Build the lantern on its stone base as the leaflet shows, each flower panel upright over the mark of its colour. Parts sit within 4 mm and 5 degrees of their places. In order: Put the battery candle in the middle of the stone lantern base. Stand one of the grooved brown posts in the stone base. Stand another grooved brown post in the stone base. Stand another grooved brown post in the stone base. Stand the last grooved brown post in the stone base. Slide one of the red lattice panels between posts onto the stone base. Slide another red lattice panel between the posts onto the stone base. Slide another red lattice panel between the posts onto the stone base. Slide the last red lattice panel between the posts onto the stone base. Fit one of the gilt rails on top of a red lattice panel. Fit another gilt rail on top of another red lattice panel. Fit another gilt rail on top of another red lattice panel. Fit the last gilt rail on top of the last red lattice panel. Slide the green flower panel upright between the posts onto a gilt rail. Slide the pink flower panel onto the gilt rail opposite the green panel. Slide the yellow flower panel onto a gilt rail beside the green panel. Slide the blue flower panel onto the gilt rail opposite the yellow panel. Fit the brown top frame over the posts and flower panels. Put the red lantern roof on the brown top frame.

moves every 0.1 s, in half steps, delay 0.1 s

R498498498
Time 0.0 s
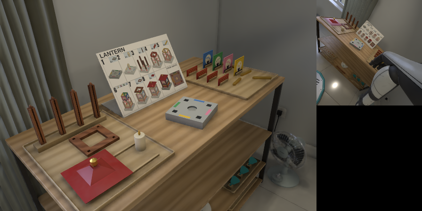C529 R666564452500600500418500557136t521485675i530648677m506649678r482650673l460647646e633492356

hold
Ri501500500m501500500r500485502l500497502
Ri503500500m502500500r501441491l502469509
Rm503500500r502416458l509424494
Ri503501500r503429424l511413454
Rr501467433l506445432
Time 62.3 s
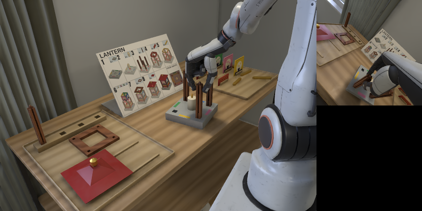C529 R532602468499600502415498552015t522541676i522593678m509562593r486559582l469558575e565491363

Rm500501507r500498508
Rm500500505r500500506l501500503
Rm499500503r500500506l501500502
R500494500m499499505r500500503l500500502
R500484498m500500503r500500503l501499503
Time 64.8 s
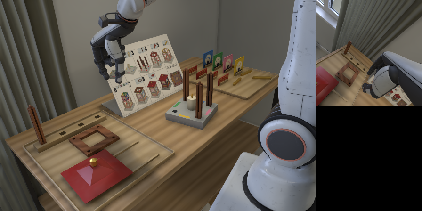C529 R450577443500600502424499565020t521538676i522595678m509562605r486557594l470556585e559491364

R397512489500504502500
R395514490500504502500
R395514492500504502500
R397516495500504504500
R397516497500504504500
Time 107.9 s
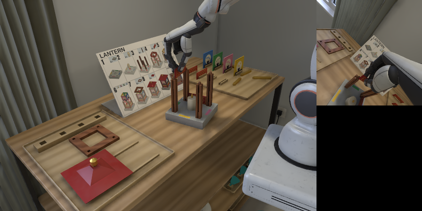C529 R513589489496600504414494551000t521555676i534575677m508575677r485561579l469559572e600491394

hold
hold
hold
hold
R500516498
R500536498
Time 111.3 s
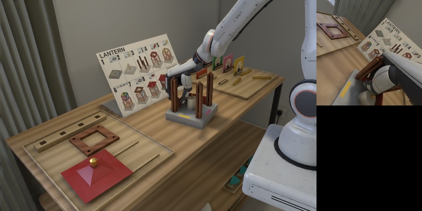C529 R513625489496600503415495552009t521551676i534581678m508580678r486561579l468559572e588493411

R500448500
R500428500l501500500
R500412500r499500500
R502404504
R505408512t500499500i500502500m500502500r499500504l500500504
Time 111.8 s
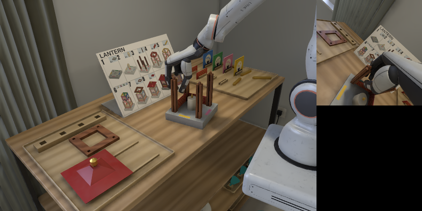C529 R513609489496600503415494552008t521551676i534581678m508581678r486561579l468560572e595491402

R511420531500502500500m500503500r500498505l501498505
R519432552500504500500t501499500i500502500r500497510l502497508
R529450574500504500500m501501500r500499506l501498505
R534468587500506498500i500501500r500501505
R539484597500508498500r500500503l500500502
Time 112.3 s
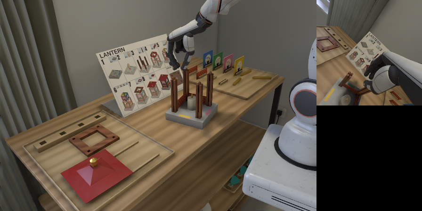C529 R517589500495600504416494554012t521550676i534583678m508583678r486558589l469557580e597491399

R539496597500508500500r500500503l500500502
R539506599502506500500l501500502
R539514597504506500500r500499502l501500502
R539520597504508500500
R539524593504508500500l500499502
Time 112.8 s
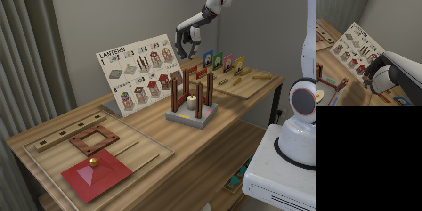C529 R529589529496600504420495560012t522550676i534583678m509583678r486558593l470557583e591495420

R537528593504508500500r500499501
R537532593504508500500l501499501
R537536591504508500500
R536540589506508499500
R534546587506506499500
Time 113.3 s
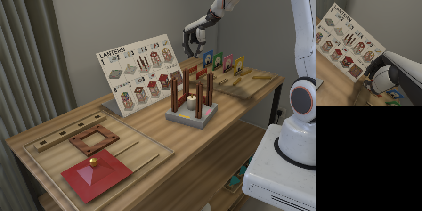C529 R540598555497600504425495565012t522550676i534583678m509583678r486557594l470555585e590504440

R532550583504506500500
R531554579504508500500
R529558572506506499500
R524560560506506499500
R516556545
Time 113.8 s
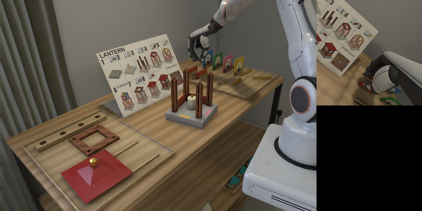C529 R548612575498600505428495569012t522550676i534583678m509583678r486557594l470555585e590515456

R509546527
R505538512
R500522502
hold
hold
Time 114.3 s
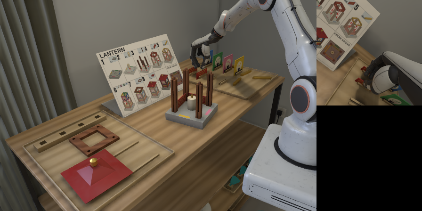C529 R551624583499600507429494570012t522550676i534583678m509583678r486557594l470555585e591524463

hold
hold
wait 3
R500496496
hold
R502496496
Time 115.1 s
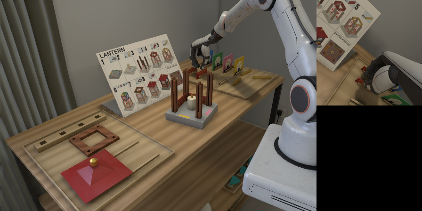C529 R551624582499600507429494570012t522550676i534583678m509583678r486557594l470555585e590523463

hold
hold
R502508496500502500500t500497500i500502500m500502500
R502520496
R502530496
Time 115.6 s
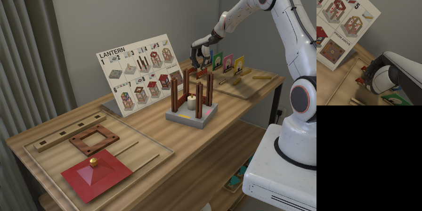C529 R551626582499600507430494571015t521548676i534585678m509585678r486557594l470555585e590524463

R502530496
R502522498
R500514498
R500506498
hold
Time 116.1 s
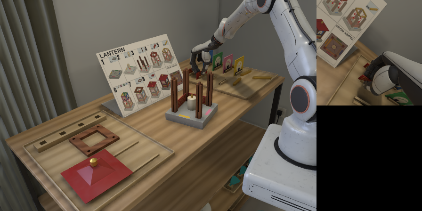C529 R551633582499600507429494571017t521547676i534585678m509585678r486557594l470555585e590526465

hold
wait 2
Rt500505500i500495500m500495500
hold
Ri500495500m500495500
Rt500504500i499495500m500495500
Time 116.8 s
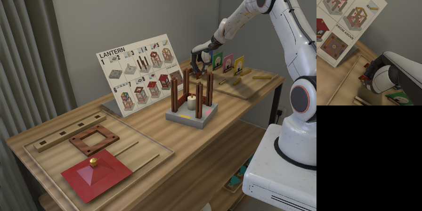C529 R551633582499600507429494571007t522552676i534581678m509580678r486557594l470555585e590526465

Rt500504500i500495500m500495500
Ri500495500m500495500
Rt500499500m500499500
Rt500506498i499498499m499497498r500500498l500500499
Rt501513496i498495498m499495497r500500496l500500496
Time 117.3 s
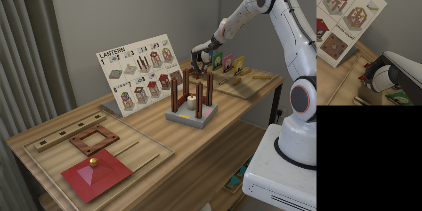C529 R551632582499600507429494571002t522553677i534576678m509576678r486557594l470555584e590526465

Rt502518494i498494497m499493496r500500496l501500496
R500490496i498493497r500500496l501501496
R500478496t502516494i498492497m499491496r500500496l501501496
R499462494r500500496
R499448492500498502500r500501496l500501497
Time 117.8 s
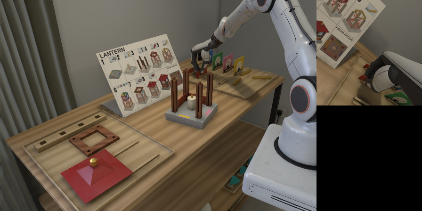C529 R551629582499600507429494571000t521556676i533576678m508576678r486557587l470556578e590524464

R496434478500490502500r500501496l500501497
R492428455500480500500
R488428435500472500500m500493497r499501496l500501497
R485434423498466500500
R483444421496462500500
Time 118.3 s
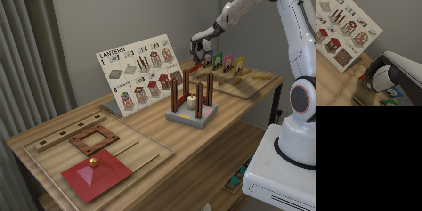C529 R548611569497600508417493555000t521556676i533576678m509576678r486558581l469558574e592513454

R483450419496460500500t501516495r500502498l500501499
R482454417496462500500
R482458417496462500500
R482460417496462498500m499492496r499502499
R482464417496462498500
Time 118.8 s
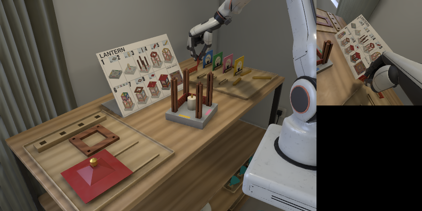C529 R543600550495600507404493526000t521556676i533576678m509576678r486560580l469559573e593507445

R482466417494462501500
R482468415494460501500
R482468417496460500500
R483472419496462498500
R482474417496462498500
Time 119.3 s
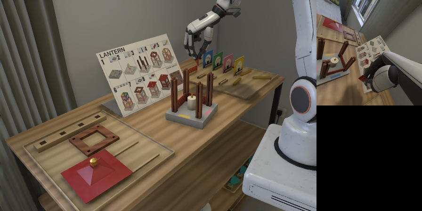C529 R538591528493600505401494490000t521556676i533576678m508576678r485561579l469559572e592501436

R480474417494462499500
R480476417494462499500
R482478417496462500500
R482480417496460500500
R483480419496462498500
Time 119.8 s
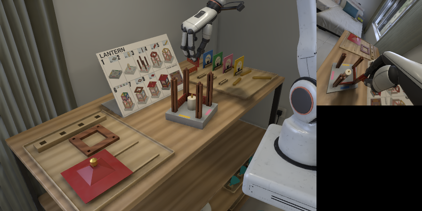C529 R533584504493600502412494453000t521556676i533576678m508576678r485561579l469559572e590497426

R481484419496462498500
R480484417496462498500
R483488421496462498500
R483492421496462498500
R483498429496468498500
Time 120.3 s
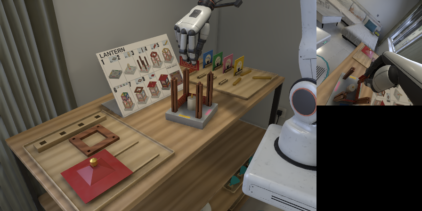C529 R528580484494600500431495428000t521556676i533576678m508576678r485561579l469559572e589495420

R486504439496472498500
R492510453496478498500
R493518469496486498500
R496516482498492500500
hold
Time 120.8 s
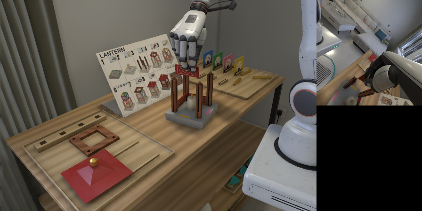C529 R525583472496600497447495415000t521556676i533576678m508576678r485561579l469559572e588494416

hold
R502498498498500500500
hold
R500500500
R500500500
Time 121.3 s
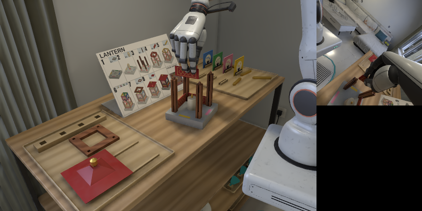C529 R525584471495600496448494415000t521556676i533576678m508576678r485561579l469559572e587494417

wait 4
R502500500
hold
R502500500
hold
hold
R502500500
R502502502500500502500
R502506502500498504500
R502508500500498504500
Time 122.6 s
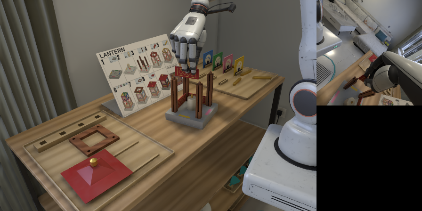C529 R525584472495600496448494415000t521556676i533576678m508576678r485561579l469559572e587494417

R502508500
R502508502500500502500
R502508500t500515495i498491497m500492496
R502510500
R502508500
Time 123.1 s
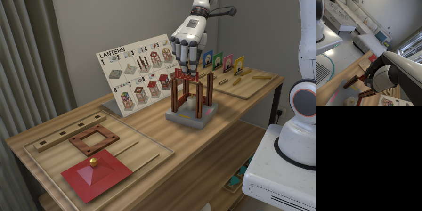C529 R525587472492600496449493414000t521556676i533576678m509576678r485561579l469559572e587495418

R502510500
R500510498
R500510498
R502498500
hold
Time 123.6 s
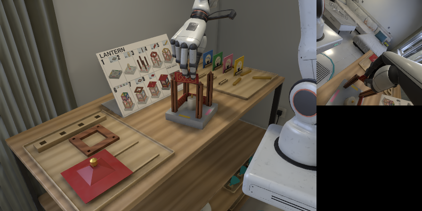C529 R525589472492600496449493415000t520555676i533575678m509576678r485561579l469559572e587495419

hold
hold
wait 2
R500492498
R500484498
R502486498500500502500
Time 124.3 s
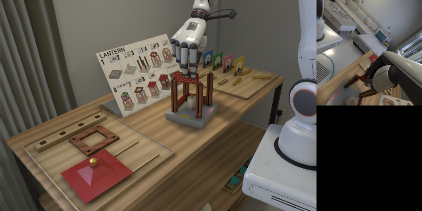C529 R525588472492600496449493414000t520555676i533575678m509576678r485561579l469559572e587495418

R502494498502502504500
R502498498503502506500t502515495
R504500496
R502500498500500502500
hold
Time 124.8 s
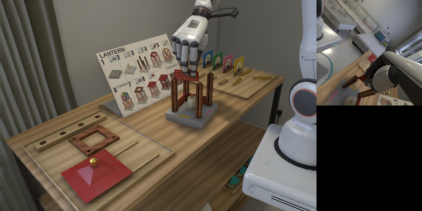C529 R525587471489599498448492415000t520555676i533575678m509576678r485561579l469559572e588494416

hold
hold
hold
R502500498502502502500
hold
R504500498502500504500
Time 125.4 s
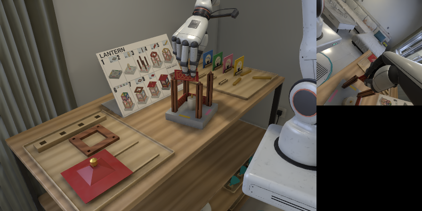C529 R525587472488599498447493415000t520555676i533575678m509576678r485561579l469559572e589494415

hold
R502500500502500504500
R502502500
R502502498502502504500
R502502498
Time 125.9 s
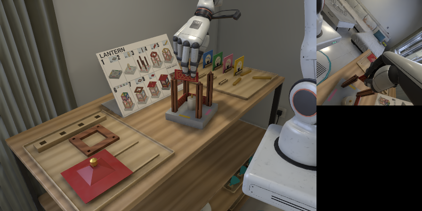C529 R525587472486599500448493415000t520555676i533575678m509576678r485561579l469559572e590493414

R502504498502500504500t503516495
R502506500
R502508500
R502510500
R502508498
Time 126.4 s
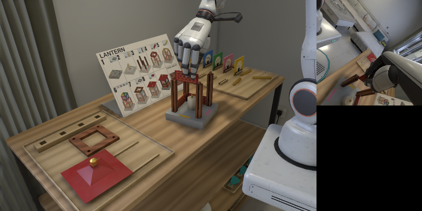C529 R525589472483599501448492415000t521555676i533575678m509576678r485561579l469559572e590493414

hold
hold
hold
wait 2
R500516500498500498500
R500536500498500496500
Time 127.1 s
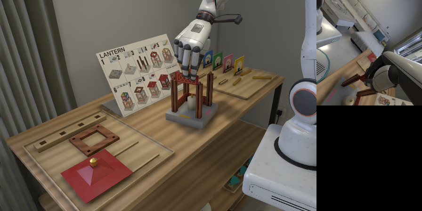C529 R525591471484599501448492415000t521556676i533575678m509576678r485561579l469559572e590493415

R498554500497500494500
R498560500497500494500
R498564502495500494500
R500564502495500494500
R500566500497500494500
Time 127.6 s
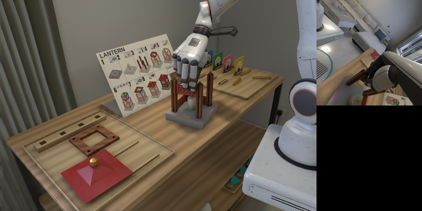C529 R525607472490599497447492416000t521556676i533575678m509576678r485561579l469559572e584497424

R500564498500500496500
R500560498
R502552500
R504540500
R502526498
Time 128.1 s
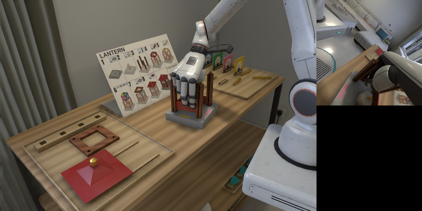C529 R525622472492600496447492415000t521556676i533575678m509576678r485561579l469559572e581500431

R502514498500500500500
hold
hold
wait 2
Rt502508497i499496498m499496498
Rt499500500i500499500m500499500
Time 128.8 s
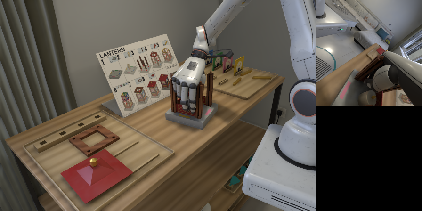C529 R525626472492600496447492416000t521555676i533576678m509575678r485561579l469559572e580501432

Rt500499500i500501500m500501500
Rt500499500i500502500m500502500
Rt500498500i500503500m500503500
Rt500498500i500503500m500503500
Rt500495500i500506500m500506500r500498505l501497504
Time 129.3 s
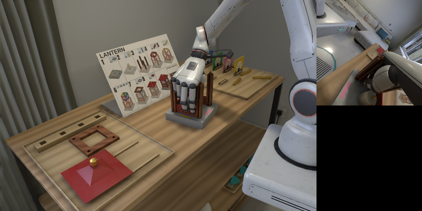C529 R525626472492600496447492416004t521552677i533578678m509578678r485561579l469559572e580501432

Rt501497500l501496506
Rr500498510l501497510
Rr500499507l501499509
R502492500r500500505l501500505
R502480500r500500503l501500503
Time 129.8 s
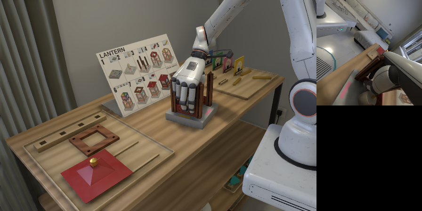C529 R525625472492600496447492416013t521549677i533584678m509584678r485558590l470555584e580501432

R500464500r500500503
R500448498l500500501
R502430498r500499502
R502414500
R503404506500502500500
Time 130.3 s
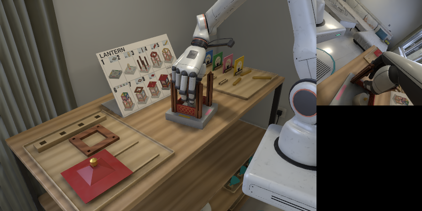C529 R525612472492600496447493415013t522549677i533584678m509584678r486558594l469555585e583498427

R501404514498506498500i501500500
R503414530498512498500
R505428550498522498500
R508446568498528500500
R509464579500534500500
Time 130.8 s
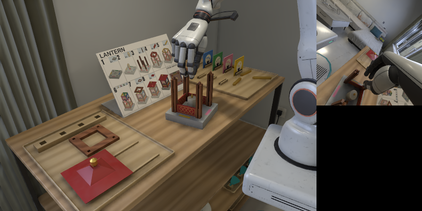C529 R526589480492600497437492423013t522549677i534584678m509584678r486557594l469555585e587496421

R510480585500536500500
R510492587500538500500
R510502587502538500500
R510508587504538500500
R510512587504538500500
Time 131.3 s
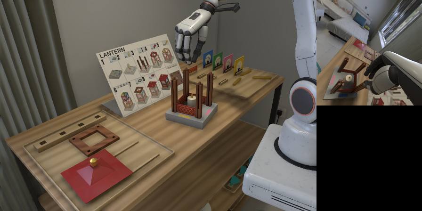C529 R529586506492600499413492451013t522549677i534584678m509584678r486557594l469555585e588499431

R510516587502538500500
R510520587502536502500
R510526587504538502500
R510528585506538499500
R510528585504538500500
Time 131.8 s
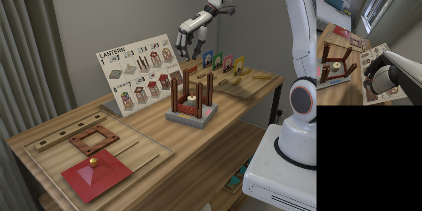C529 R531591528492600501402492481013t522549677i534584678m509584678r486557594l469555585e589504440

R510530587504538502500
R510534587504538502500
R510536587504538500500
R510536587506538499500
R510538587506538499500
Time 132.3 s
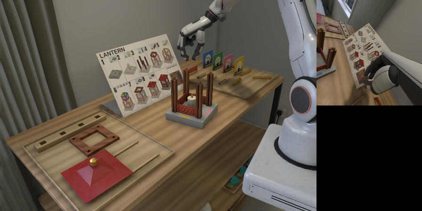C529 R534601554494600503402493519013t522549677i534584678m509584678r486557594l469555585e589513452

R510540585504538500500
R508542588504538500500
R508544588506538499500
R508546584506538499500
R508546582506536501500
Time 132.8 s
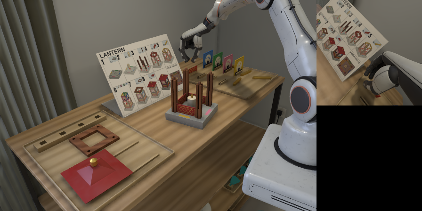C529 R537613578496600505414494551013t522549677i534584678m509584678r486557594l469555585e587524463

R507544576506534501500
R506540562504528500500
R504534546504520500500
R503528532506514499500
R501518516506508499500
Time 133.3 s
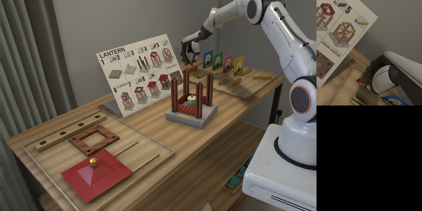C529 R539623594497600506428494569013t522549677i534584678m509584678r486557594l469555585e585536471

R498506504504504500500
hold
hold
hold
hold
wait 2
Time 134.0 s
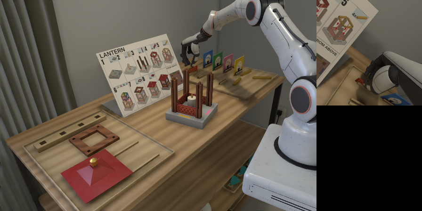C529 R539624595498600508430493571013t522549677i534584678m509584678r486557594l469555585e585536471

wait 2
R500508496t500498500i500502500m500502500
R500520496
R500528496
R500528498500500500500
R500522498
R500516498
